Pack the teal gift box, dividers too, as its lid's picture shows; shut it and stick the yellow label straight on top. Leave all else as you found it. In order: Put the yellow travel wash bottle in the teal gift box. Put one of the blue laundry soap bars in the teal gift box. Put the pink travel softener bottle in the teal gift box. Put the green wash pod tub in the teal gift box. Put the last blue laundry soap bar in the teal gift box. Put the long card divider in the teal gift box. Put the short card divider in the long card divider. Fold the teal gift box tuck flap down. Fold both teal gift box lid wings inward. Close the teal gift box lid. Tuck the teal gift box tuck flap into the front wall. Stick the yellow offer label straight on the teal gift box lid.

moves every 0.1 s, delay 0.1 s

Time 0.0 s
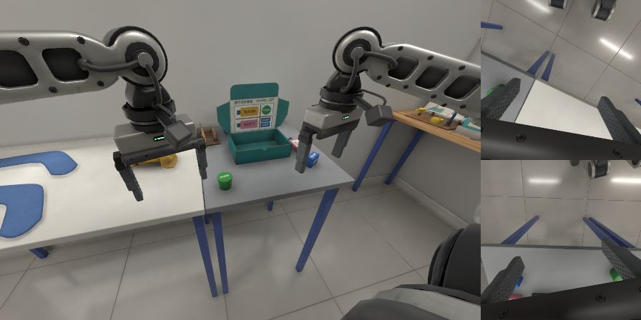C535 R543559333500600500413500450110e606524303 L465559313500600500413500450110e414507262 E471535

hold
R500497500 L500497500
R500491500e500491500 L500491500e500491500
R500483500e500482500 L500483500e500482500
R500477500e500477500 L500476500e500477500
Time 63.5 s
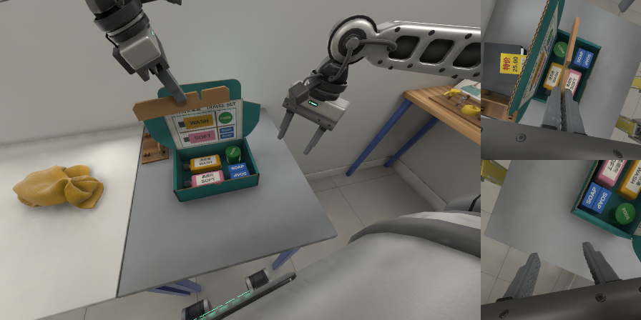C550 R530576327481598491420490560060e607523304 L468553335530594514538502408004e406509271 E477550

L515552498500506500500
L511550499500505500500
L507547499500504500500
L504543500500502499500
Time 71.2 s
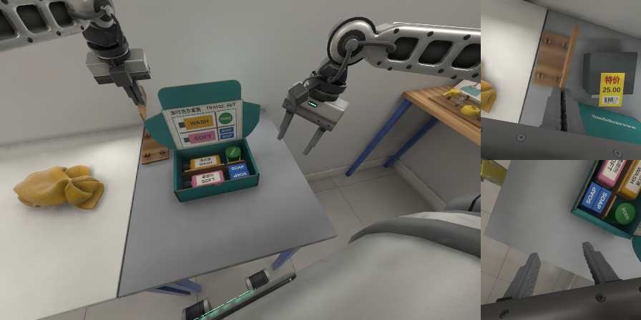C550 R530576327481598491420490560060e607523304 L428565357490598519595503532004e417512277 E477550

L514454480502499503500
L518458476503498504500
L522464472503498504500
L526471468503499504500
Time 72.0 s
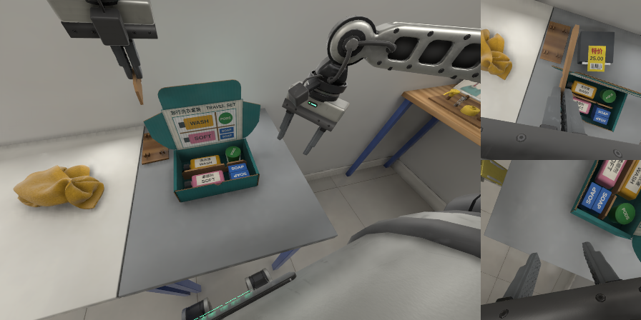C550 R530576327481598491420490560060e607523304 L449538333478594527593511536004e413488264 E477550

L540516471499501500500
L541524476498502499500
L539532484497502497500
L537537491497502496500
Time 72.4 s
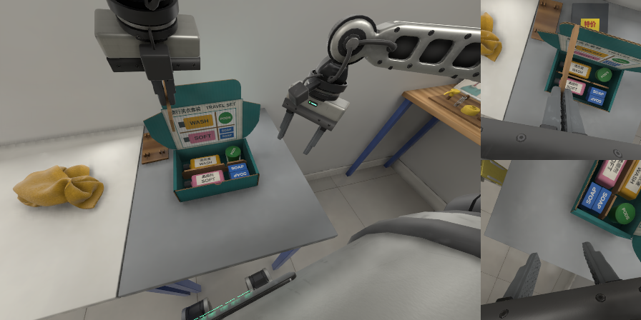C550 R530576327481598491420490560060e607523304 L466546322479594526593511534004e419485265 E477550

L533542499497503495500
L530545506496503494500
L525546512496503494500
L520546515497503495500
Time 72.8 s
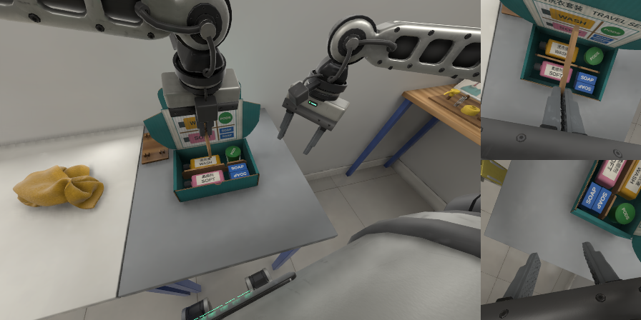C550 R530576327481598491420490560060e607523304 L482567323488597521595505530004e428496276 E477550

L516545516497503496500
L512543516498502496500
L507538512499502497500
L504531508499501498500
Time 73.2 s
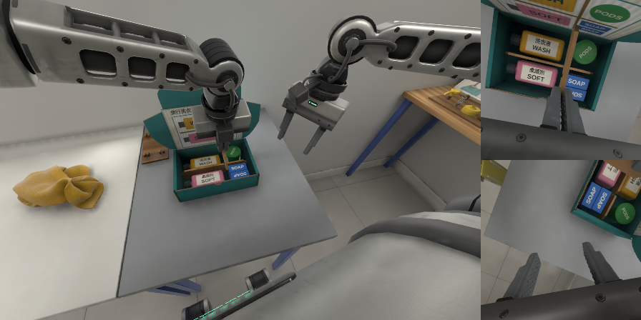C550 R530576327481598491420490560060e607523304 L487584329494598517596501527004e432507281 E477550

L502518504
L500506502
hold
hold
L500509500
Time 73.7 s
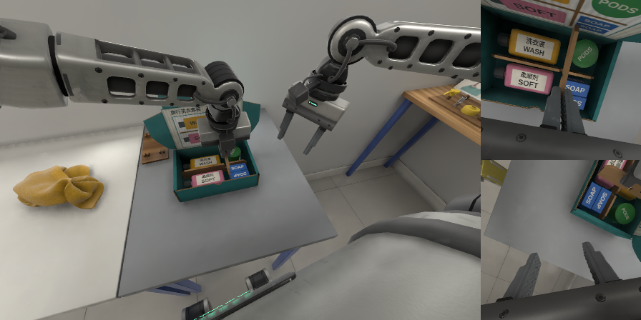C550 R530576327481598491420490560060e607523304 L487591331495598517597500526004e434513283 E477550

L500518500501500500500
L500521499
L500519500
L500517500
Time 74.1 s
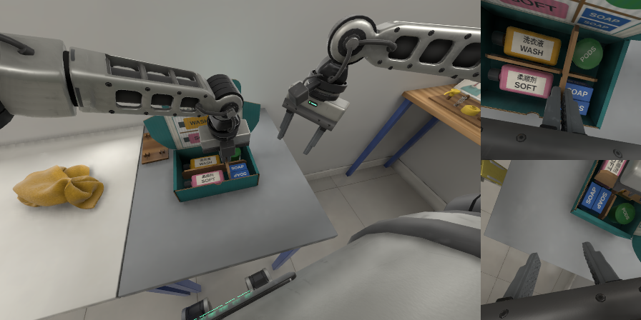C550 R530576327481598491420490560060e607523304 L487597331495598518597500526004e434516284 E477550

L500515500
L500514500
L500513499e504504501
L500510499
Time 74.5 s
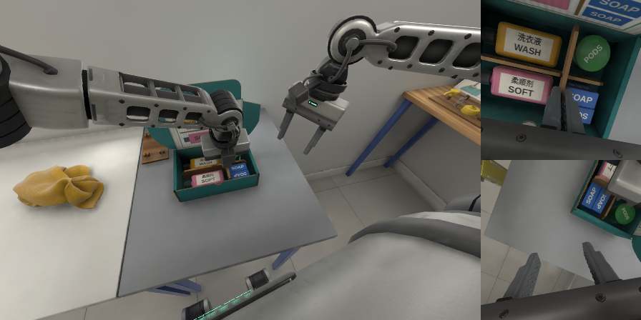C550 R530576327481598491420490560060e607523304 L487603331495598518597500526004e435520285 E477550

hold
hold
hold
L500502499499500500510
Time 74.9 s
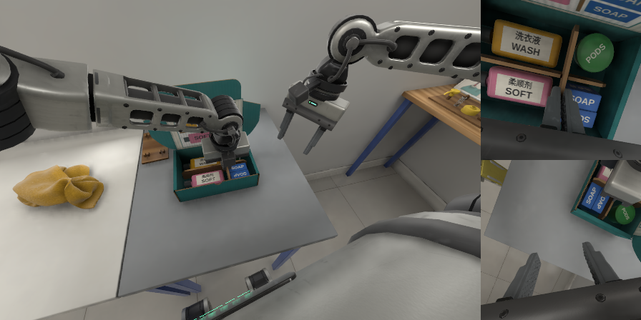C550 R530576327481598491420490560060e607523304 L487605331495598518597500526004e436520285 E477550

L500502499499500500509
hold
hold
L500496500
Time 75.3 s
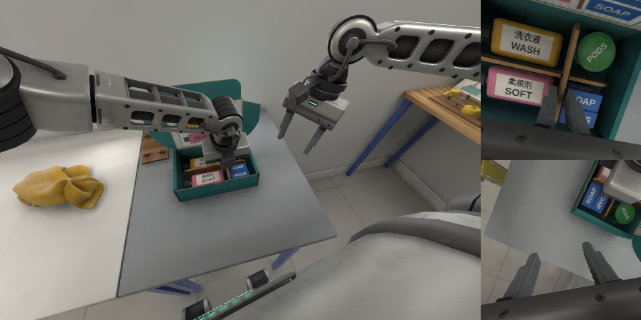C550 R530575327481598491420490560060e607523304 L487605331495598518597500526013e436520285 E477550

L500489501
L498488505500500500495
L496493512
L494498518500500500495
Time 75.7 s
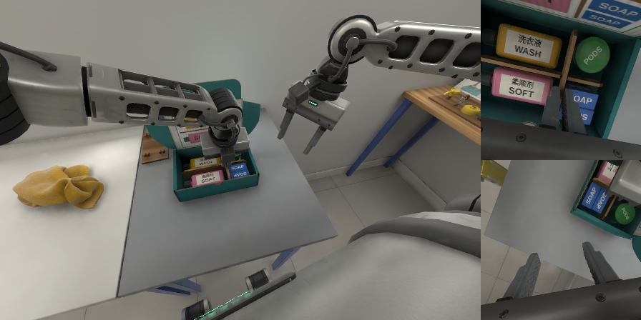C550 R530575327481598491420490560060e607523304 L487602332495598518597500526005e435518284 E477550

L494500519
L496503515
L498507507
L499511501
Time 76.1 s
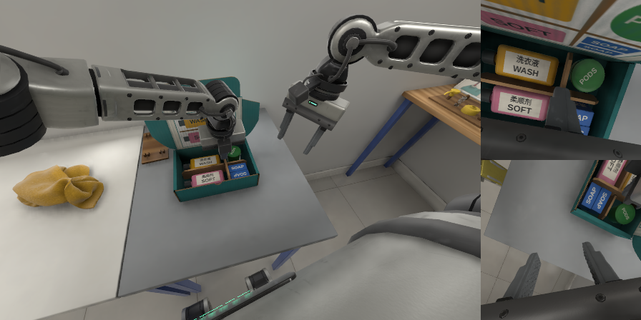C550 R530576327481598491420490560060e607523304 L484603339495598518596500526000e437522285 E477550

L500514499
L500516499
L500516499
L500511499
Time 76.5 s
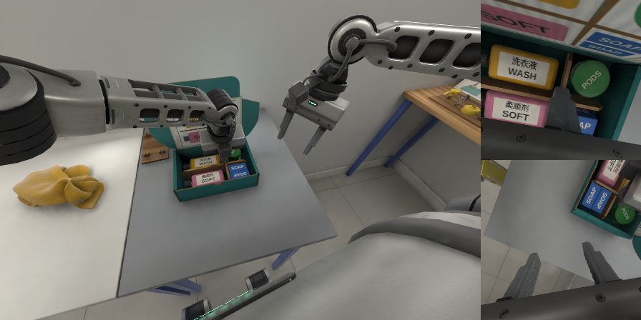C550 R530576327481598491420490560060e607523304 L484607339495598518596500526000e438524285 E477550

hold
hold
R497497514498505504500 L501498496
R494492527495511507493 L501486491
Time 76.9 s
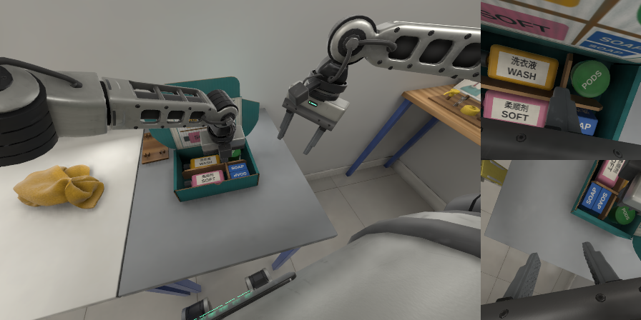C550 R529575329478597491422488562060e607523304 L485606339495598518597500526000e437524285 E477550

R491487535491516510500 L501474485500497497500
R489484540489519513488 L499470480501494493500
R489484543488521514500e489494511 L491471482501489486500
R489485542487521514492 L482472487501484480500
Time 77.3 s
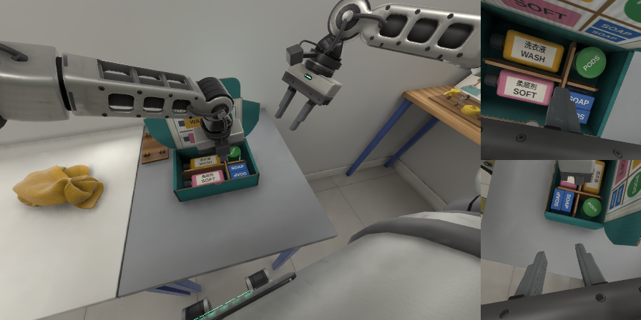C550 R525570343462591485441488580041e604522307 L485596332501598519594492532000e431517283 E477550

R489485541488520514500 L476474492499481477500
R489488539488519513500 L474476496498481476510
R487495530490515510500 L472478499496482476508
R486503519493511507500 L470478502494483476506
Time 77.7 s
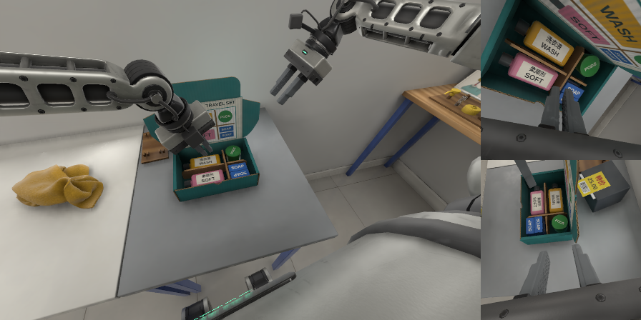C550 R520563360440578483468497595033e598521312 L474584329529593523574463556010e408514273 E477550

R491504509497506504500 L469479503493483476500
R497502503 L469479505492484476504
L470479507490485476500
L471479508489486476505
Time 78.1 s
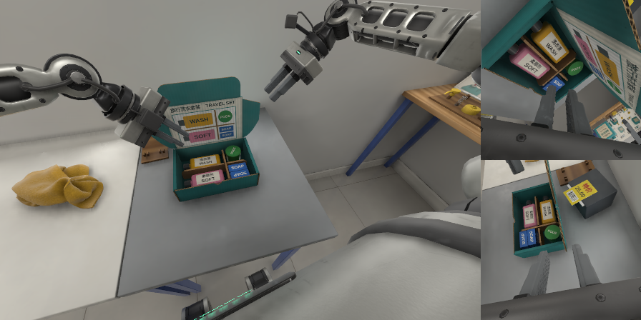C550 R517565364435574484475500597033e595522315 L460575330555580524540449576016e391521259 E477550

L472480509489487476500
L473480510488488475505
L476480511487489475500
L478481511487490475504
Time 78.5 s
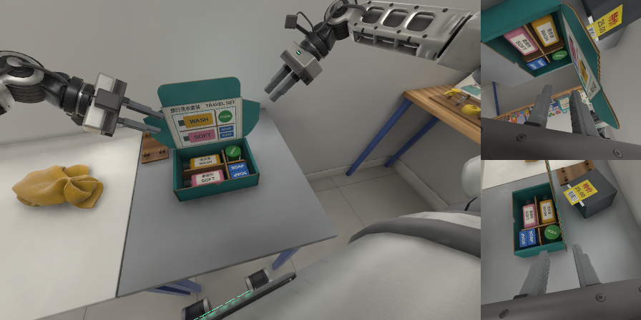C550 R517565364435574484475499597033e596522315 L447565335579556526501457590026e385532251 E477550

L481483511486492475500
L484484512485493475500
L489485513485495475500
L494487513485496475500
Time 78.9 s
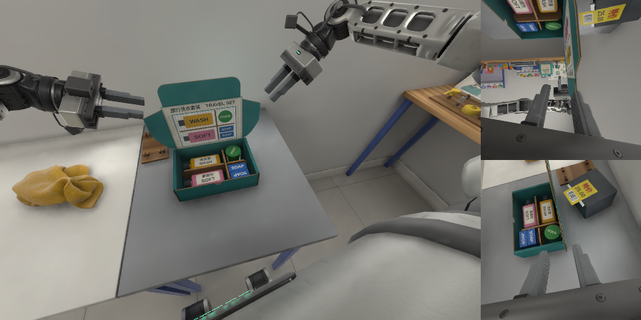C550 R517565364435574484475499597033e596522315 L440558339591532526481477595030e386537252 E477550

L504491512487498478500
L511494510490499483500
L509497506494499491500
L504499502
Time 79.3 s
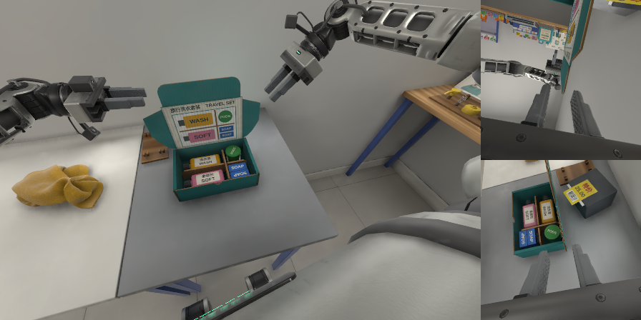C550 R517565364435574484475499597033e595522315 L442554344596508525475501597030e391543258 E477550

L500500500500500500500
hold
hold
L507501503499500500500
L514501507498500500500
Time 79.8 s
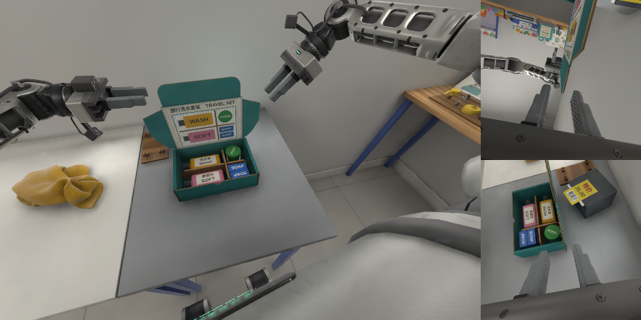C550 R517565364435574484475499597033e595522315 L442554344596507526474502597030e392544259 E477550

L517501508497500499500
L516501508497500499500
L515502507
L514501507498500500470
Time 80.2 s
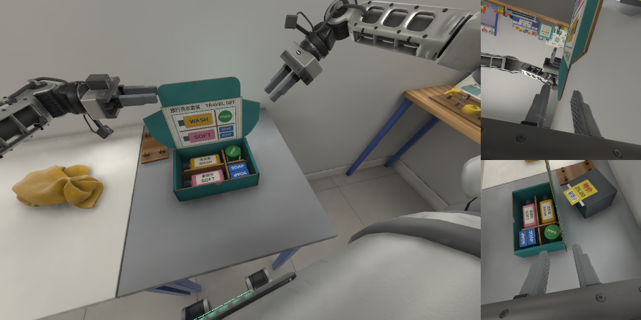C550 R517565364435574484475499597033e595522315 L448555347597507525475506597030e395544262 E477550

L509501505
hold
hold
L501500499501500500500
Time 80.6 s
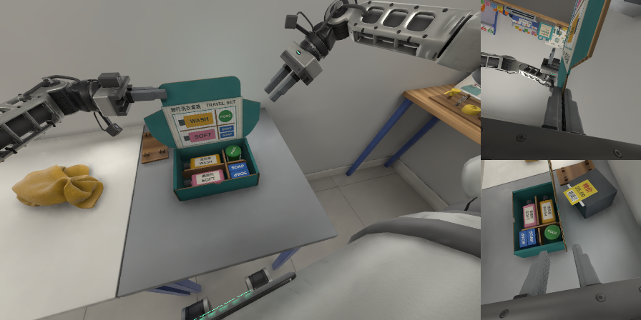C550 R517565364435574484475499597033e596522315 L452555349597507525475507596002e398544264 E477550

L502501493510500502500
L504502487520500505500e487503485
L504503484524500506500
L504504484524500506500
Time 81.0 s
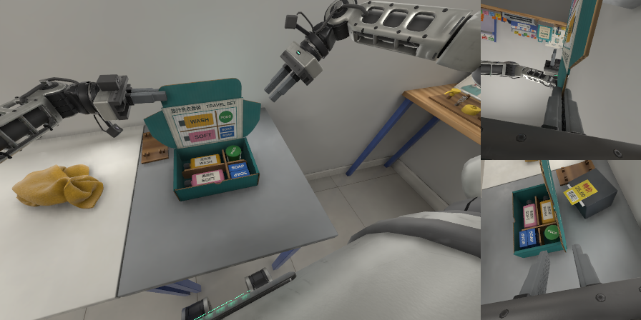C550 R517565364435574484475499597033e595522315 L453555347596507526475492596002e395545261 E477550

L504505485525500506500
L504506485526500506500
L504507485526500506500
L504508485525499506500
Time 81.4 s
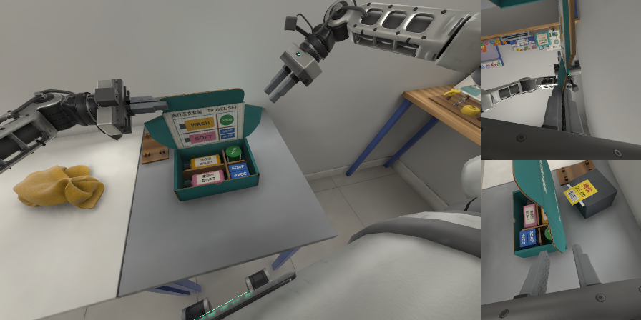C550 R517565364435574484475499597033e595522315 L455557339596506528478452585002e389551252 E477550

L504510486525499506500
L504511486526500506500
L504512487525500506500
L503512487525500506500
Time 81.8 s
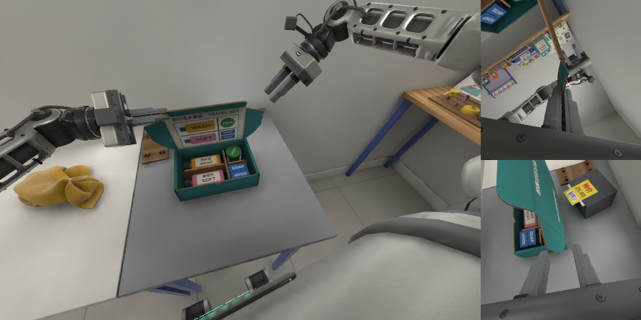C550 R517565364435574484475499597033e595522315 L457559333595504531483425564002e388555246 E477550

L503512488525500507500
L503512489525500506500
L502512491525500506500
L502512493525500506500
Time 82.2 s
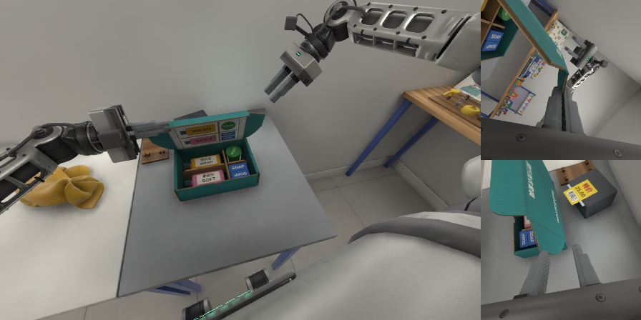C550 R517565364435574484475499597033e595522315 L458563327595502532491406533002e387561240 E477550

L501512495525500506500
L501512497525500506500
L501511499525500507500
L500510501524500507500
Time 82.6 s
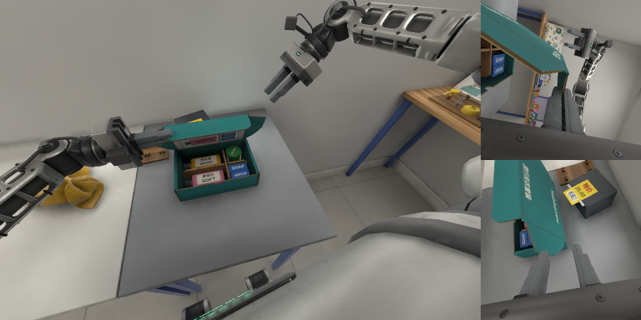C550 R517565364435574484475499597033e595522315 L459568325595499532501400496002e390567237 E477550

L499508506524500506500
L498507510524500506500
L496504516523500506500
L496502519519499505528
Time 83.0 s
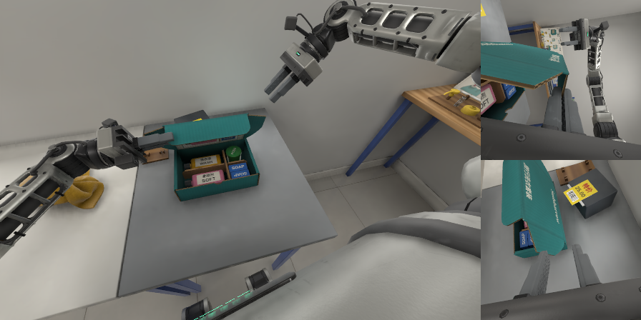C550 R517565364435574484475499597033e595522315 L458570327595497531510409461002e394572238 E477550

L497502514511499503500
L499502506504499501500
hold
hold
